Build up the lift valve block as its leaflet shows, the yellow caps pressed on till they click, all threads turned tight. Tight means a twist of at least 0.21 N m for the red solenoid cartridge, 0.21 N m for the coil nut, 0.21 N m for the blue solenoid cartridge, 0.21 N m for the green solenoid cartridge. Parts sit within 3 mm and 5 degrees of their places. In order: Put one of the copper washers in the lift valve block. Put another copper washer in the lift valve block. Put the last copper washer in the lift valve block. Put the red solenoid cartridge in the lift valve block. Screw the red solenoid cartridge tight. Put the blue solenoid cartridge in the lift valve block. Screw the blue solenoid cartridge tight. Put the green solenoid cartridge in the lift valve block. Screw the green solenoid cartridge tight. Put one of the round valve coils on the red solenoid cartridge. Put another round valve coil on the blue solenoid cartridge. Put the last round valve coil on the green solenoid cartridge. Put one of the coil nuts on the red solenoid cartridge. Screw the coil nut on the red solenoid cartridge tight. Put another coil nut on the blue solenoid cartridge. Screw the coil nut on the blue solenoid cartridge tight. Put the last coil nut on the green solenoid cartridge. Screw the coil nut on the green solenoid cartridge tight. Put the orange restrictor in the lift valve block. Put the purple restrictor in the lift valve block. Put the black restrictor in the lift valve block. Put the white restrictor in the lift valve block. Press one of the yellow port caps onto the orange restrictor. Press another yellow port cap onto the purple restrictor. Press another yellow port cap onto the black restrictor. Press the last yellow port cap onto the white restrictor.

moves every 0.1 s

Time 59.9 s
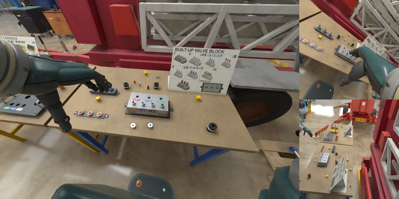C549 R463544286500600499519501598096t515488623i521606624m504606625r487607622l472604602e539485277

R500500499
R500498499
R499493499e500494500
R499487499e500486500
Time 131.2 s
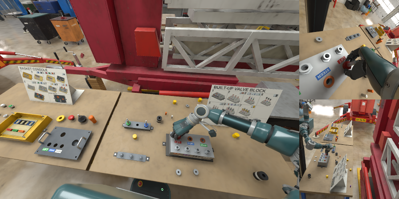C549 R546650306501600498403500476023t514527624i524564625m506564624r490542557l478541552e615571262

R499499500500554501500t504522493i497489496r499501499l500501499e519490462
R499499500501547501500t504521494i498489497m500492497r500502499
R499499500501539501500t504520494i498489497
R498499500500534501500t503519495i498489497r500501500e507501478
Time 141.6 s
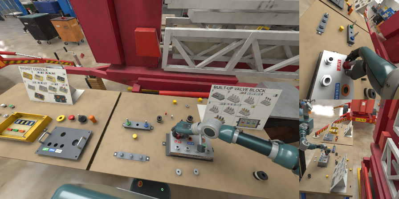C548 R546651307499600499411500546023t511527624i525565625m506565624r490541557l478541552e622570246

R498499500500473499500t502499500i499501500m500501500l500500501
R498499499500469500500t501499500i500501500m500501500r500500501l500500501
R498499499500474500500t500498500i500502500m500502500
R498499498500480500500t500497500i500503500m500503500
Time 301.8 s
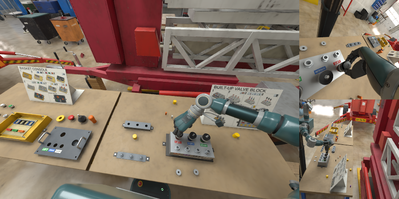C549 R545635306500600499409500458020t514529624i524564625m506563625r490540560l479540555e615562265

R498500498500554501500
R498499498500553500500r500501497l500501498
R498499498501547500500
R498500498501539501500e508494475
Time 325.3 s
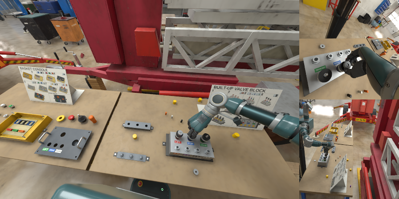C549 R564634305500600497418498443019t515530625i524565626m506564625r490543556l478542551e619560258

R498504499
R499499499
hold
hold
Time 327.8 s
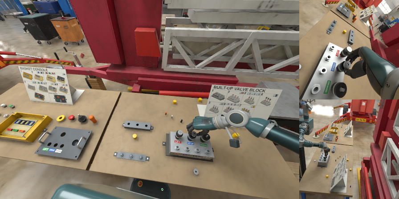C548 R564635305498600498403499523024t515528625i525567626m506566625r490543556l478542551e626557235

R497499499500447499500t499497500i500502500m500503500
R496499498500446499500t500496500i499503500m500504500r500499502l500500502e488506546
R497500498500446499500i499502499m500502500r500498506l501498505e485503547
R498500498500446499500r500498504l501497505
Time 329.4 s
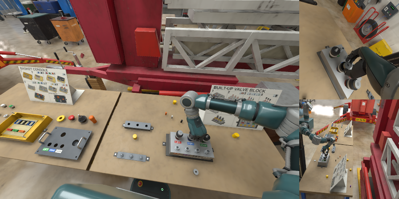C549 R564635304503600500540499408022t515528624i524565625m506564625r491540565l479539559e606558279

R499500500500537500500t500506499i499497499e509502489
R499500499500550501500t501506498i499496499r500500497l500500497
R499500499500554501500t502508498i499495499m500495499r500500497
R499500499500554500500t503509498l501501498e519502471
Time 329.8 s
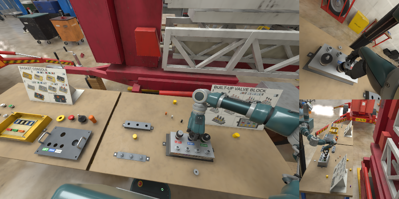C549 R564634304502600498469498405020t513529624i523564625m506562625r491540561l479540555e612560272

R500500499500554500500t503511497i499494498m500496498r499500497l501501498
R500500499501554501500t504513497m500495498l500501498
R500500499501554501500r500501497l500500498e520499457
R499499498500554501500l500500498
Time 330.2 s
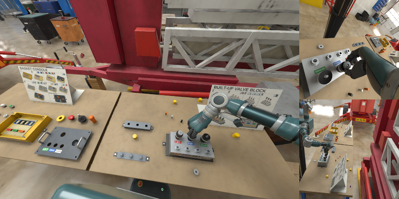C549 R564635304500600497410499456019t514529624i523564625m506562625r490541558l479540552e620560256

R499499498500554501500r500501498l500501498
R499500498500554501500i499493498r499501499
R499500498501554500500
R499499498501548500500r500501499
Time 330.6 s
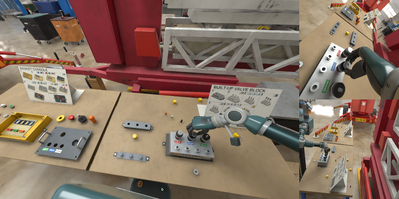C549 R564635305499600497406500533019t514529624i523564625m506562625r490542557l478542551e625558237

R499499498501540501500e504492470
R498500498501534501500
R497499498501520501500t502506498i500496499m500497499
R497499498500495500500t500501500i500499500m499500500
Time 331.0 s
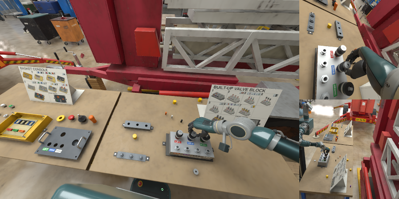C548 R564635305497600499425498566020t514529624i524565625m506563625r490542556l478542551e626556228

R497500499500475499500t500499500i500501500m500501500
R497500499500466499500t500498500i500501500m500502500
R497499498500457500500t500498500i500502500m501503500
R498499498500450500500t500498500i500502500m500503500e493504540
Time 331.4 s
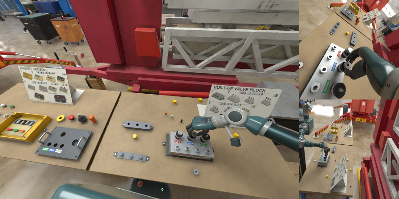C548 R564635304498600497401499516026t514526624i524567625m506566625r490542556l478542551e626558237

R498499500500446500500t500498500
R498499500500446499500
R498500499500446499500m500502500r500499504l500499503e483504548
R498500499500446499500t501499500i500501500r500499503
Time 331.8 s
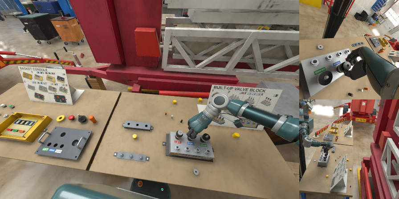C549 R564635304500600497420498440029t514525624i524568625m506568625r490541558l478541552e620559256

R499500499500446498500r500499507
R499500499501446498500m500501500l501498503e480498537
R499499499501445498500r500499504l501498503
R499499499500445498500t500503500i500497500m500497500r500500503l501499505
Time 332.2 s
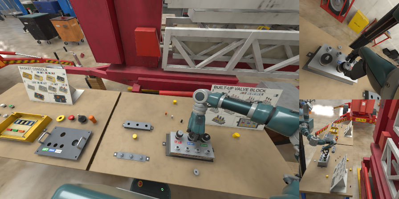C549 R564634304502600499488499401030t515524624i524569625m506569625r490540564l479539556e612559272

R500500499500446498500t500505500i500495500m500495500l500500504e482494525
R500500499500456498500i500495500
R499499500500495499500t500499500i500495500m500495500
R499500500501533500500i500499500m500495500
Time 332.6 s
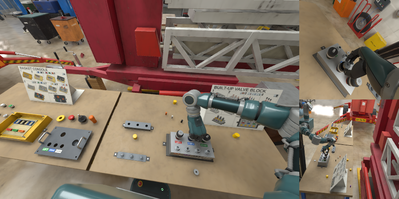C549 R564634304503600499520498402023t515526624i524565626m506563625r490541566l479539560e608558278

R500500500501551500500t500499500m500495500e516505478
R500500500500554500500t500504499i499496499m500499499
R499500500500555500500t501511498i499494499m500497498r500500498l500501498e519502470
R499500500500555501500t501515496i499492498m500493496r500500497l501500497
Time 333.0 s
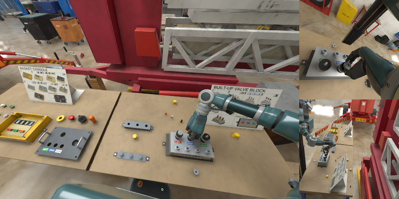C549 R564635304502600497444499417021t515527624i524562626m506564626r490541565l478539559e614560268

R499499500501554501500m499492497l501500497
R499500500501554501500r500500497l501501497e519496457
R499499500500554501500t502513497r500500497l501500498
R499499500500554501500m500492497r500500497l500500498
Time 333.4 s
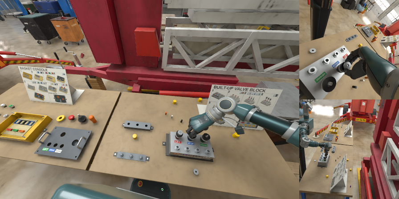C549 R564635304499600496401499483019t514528624i524562625m505563625r490540561l479540555e622559250

R499499499501554500500r500500497l500500498
R499499499501552500500
R499499499501544501500r500501497l500501498
R499499499501536501500
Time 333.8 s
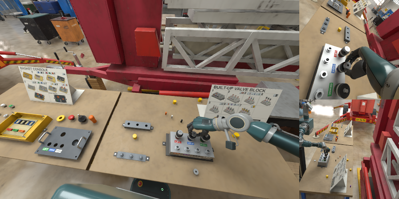C548 R564635305497600498414499552019t515528624i524562626m506563625r491541558l479540553e626557232

R499499499501531500500t502511497m500494497
R499499499500511500500t501505499i499497499m500498499r500500501
R499499499500485500500t499500500i500501500m500501500r500499501l500499501e500497508
R498500500500471499500t500499500
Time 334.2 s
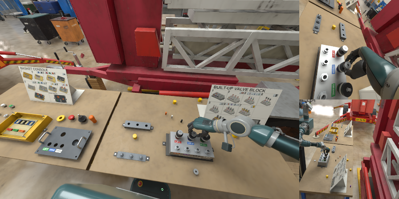C548 R564635305497600498416499554022t515528624i525564626m505564626r491541558l479540553e627556230

R498500500500463499500t499498500i500501500m500501500
R498500499500454500500t500498500i500502500m500502500
R497499499500448500500t500496500i500504500m500504500
R497499499500446499500t500497500e488504548
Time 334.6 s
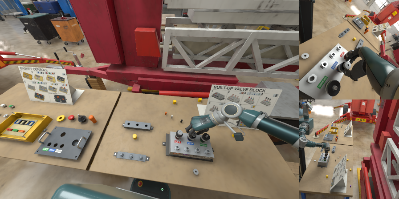C549 R564635304499600497401498488028t515524624i525568626m506567626r491540558l478540553e624558243

R498499499500445499500t500499500i500503500m500503500r500500502l500500501
R498499499500445499500i499501500l500500503
R498500498500446499500r499501504l500500503e480503544
R499500498500446498500m501500500r499500504
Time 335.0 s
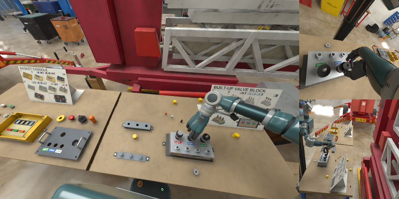C549 R563635304500600498440498420031t515524624i524569626m506569626r490541562l478540556e617560262

R500500499500446498500r500500504l500500502e479497537
R499500499500446498500r500499503
R499499499500446498500t500505500i500493500m500494500r500500503l501499503e481494528
R500500499501446498500
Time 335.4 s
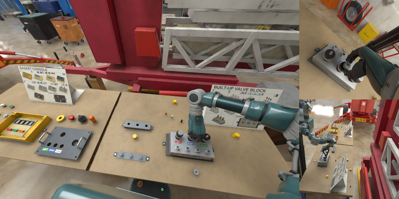C549 R564634304502600499515499401025t515526624i524566626m506566626r490540566l479539559e609558276

R500500499501457498500t500505500i500493499m500494499
R499499499500479498500t500501500i500497499m500499499
Rt500506499i499495499m500497499r500500499l500501499
Rt501512497i499494498m500496498r500500497l500500498
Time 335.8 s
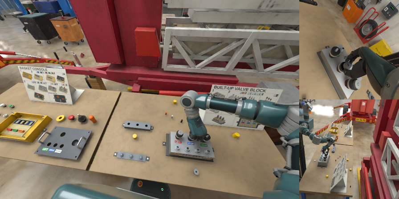C549 R564634304503600500543498410022t515527625i524563626m506563625r490540566l479539559e606557279

Rl501500497
R499500499500512500500t501512497i499493498m500495499r500500497l501501497
R499500499500533500500r500500497l501501497
R499500499501548501500r500500497e513502483
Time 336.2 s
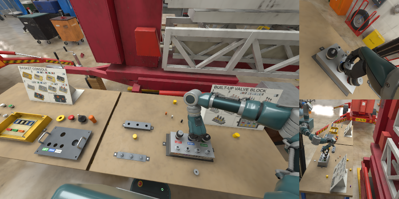C549 R564634304503600499512498401021t514528624i524563626m507563626r490540562l479540555e608558277

R499500499501553501500r500500497l500500498
R499500499500554501500t502513497m499494498r500500497l500500498
R499500500500554501500t503514496i499493498l500500498
R499500500500554501500t503516495i498492498m499493497r500501497l500501498e520501463
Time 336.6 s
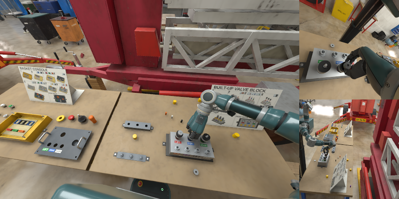C549 R564635304502600497437499422020t514528624i524562626m506563626r490540559l479540552e615560266

R499500499500554501500m500493497
R499500499501554500500
R499500499501553500500t502515496r500501499l500501499e517494452
R499500499501553501500
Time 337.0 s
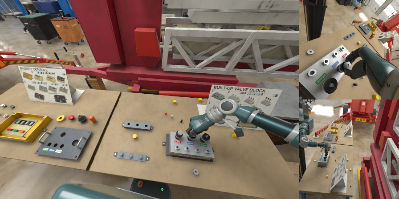C549 R564635304499600497400499491020t514528624i524562626m506563625r490541557l478541551e623559248

R499499500501554501500
R499499499501549501500r499501499
R499500499501541500500
R499500499500535500500
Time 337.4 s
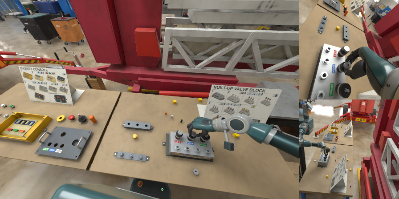C548 R564635305498600498417499556020t514528624i524563626m506563625r490542556l478542551e626557232

R499499499501524500500t502510498i499495499m500496499
R499499499501500500500t500502500i500499500m500499500
R499500500500478500500t500499500i500501500m500501500
R498500500500468499500t500498500i500501500m500501500e498500522
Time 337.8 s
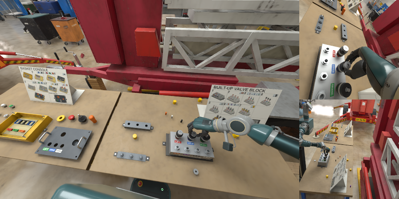C548 R564635305497600498413499550023t515527624i524565626m506564626r490542556l478542551e626557231

R497500499500459499500t500498500i500501500m500502500
R498499498500451499500t500497500i500502500m500503500
R498499498500447500500t500497500i499503499m500504500
R498499499500446500500t500499499e487503548
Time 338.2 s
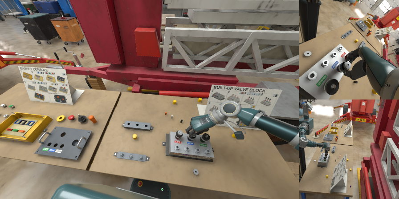C549 R564635304499600497402498480029t515524624i523568626m506568626r490542556l478542551e624559245

R497500499500445499500t500500499i500503500m500503500r500499502l500499501
R498500500500445498500t500501500i500502500m500501499r500498506l501498505
R498500499500446498500t500500501i500501500r500499505l500499504
R499499498500446498500l501499506e479498539
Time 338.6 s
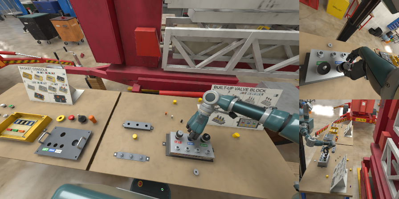C549 R564635304501600498447499415031t515524624i523570626m506569625r490541561l478540555e616559264

R500500498500446498500r500500502
R499500499500446498500t500503500i500496500m500498501r500499505l501499504
R499500499500446498500t500506500i500494500m500496501e482496525
R499499500500451498500i500493500m500495500l500500501
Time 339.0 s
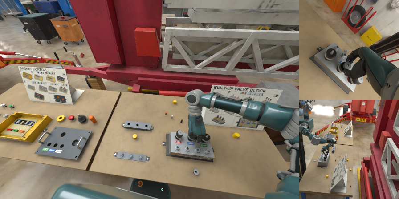C549 R564635304502600499523499403024t515527625i523565626m506566626r490540566l479539560e608558276

R499500499500486499500t500500499i500493500m500494500
R499500499501527500500i500498499m500494499e507502491
R501500500501549500500t500499500m500494500
R500500501500554500500t501501500i500496499m500499500
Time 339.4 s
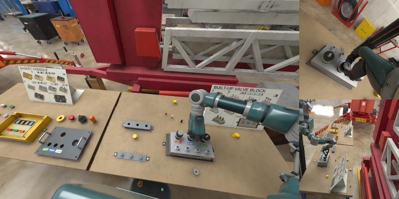C549 R564635304503600498485499401023t514525624i524563625m507563627r490540566l479539560e610558275

R498500500500555501500t501507499i500494499m500496498r500501499l500500499e520503469
R498500501500555501500t501512497i499492498m499493496r500500497l500500497
R499499501500554500500t501515496i498492498m499491496l501500497
R499499500501554500500i498491498r500500497e520498456
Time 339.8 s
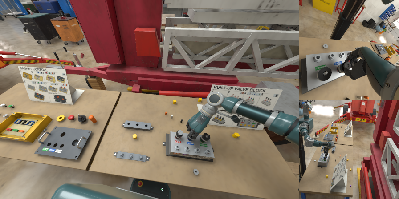C549 R564635304501600496419498442020t514528624i524561626m506562625r490540563l479539557e618560261

R499499500501555500500t502513497i498491497r500500497l501501498
R500499500501555501500l501501498
R500499500501554501500m500493497r500500497l500500498e513494450
R500499500501553500500l500500498
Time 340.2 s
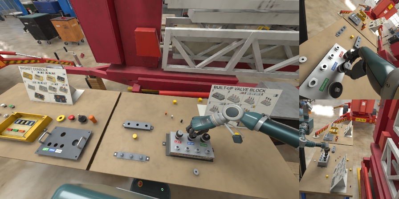C549 R564635304499600497402499518019t514528624i524561626m506562626r490540560l479540554e625558241

R500499500501547500500r500501497l500500498
R500499500501539501500
R500499500501534501500t501512497l500500498
R500499499501516500500t500506499i499496499m500497499l500500499
